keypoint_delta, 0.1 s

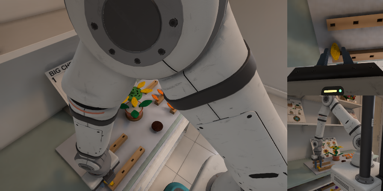R -125 602 166, 0 100 1, 61 0 79, 37. Base. Camera 644, 1 71 70, 100 -2 0

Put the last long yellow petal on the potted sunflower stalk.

R499500499524500531479500473
